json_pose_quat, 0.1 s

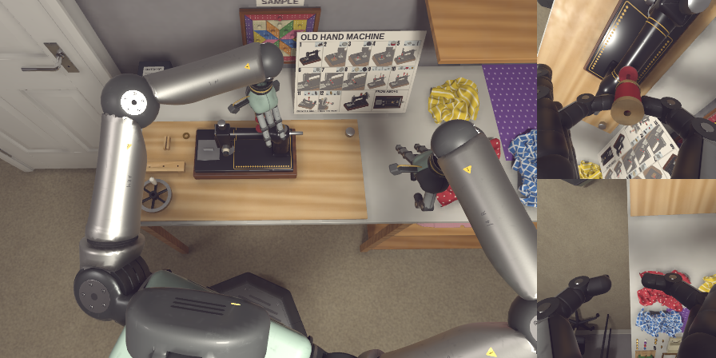R 544 -269 379, 0 0 -100, 89 45 0, 30, tips 0 -25 129, 23 102 129, 0 23 131, -23 103 129. L 619 172 285, -5 1 -100, 58 81 -2, 22, tips 0 22 129, 23 -85 143, 0 -18 130, -23 -84 143. Base. Camera 154 -66 1199, 31 14 -94, 40 -92 -1
{"right": {"position": [0.544, -0.269, 0.379], "rotation": [0.001, -0.525, -0.851, 0.001], "gripper": 0.030, "thumb": [0.000, -0.025, 0.129], "index": [0.023, 0.102, 0.129], "middle": [0.000, 0.023, 0.131], "ring": [-0.023, 0.103, 0.129]}, "left": {"position": [0.619, 0.172, 0.285], "rotation": [0.024, -0.306, -0.952, 0.004], "gripper": 0.022, "thumb": [0.000, 0.022, 0.129], "index": [0.023, -0.085, 0.143], "middle": [0.000, -0.018, 0.130], "ring": [-0.023, -0.084, 0.143]}, "base": [0.000, 0.000, 0.000]}

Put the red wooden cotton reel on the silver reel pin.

{"right": {"position": [0.544, -0.270, 0.379], "gripper": 0.031, "index": [0.023, 0.103, 0.129]}, "left": {"position": [0.619, 0.171, 0.280], "gripper": 0.007, "thumb": [0.000, 0.016, 0.126], "middle": [0.000, -0.007, 0.125], "ring": [-0.023, -0.089, 0.140]}}
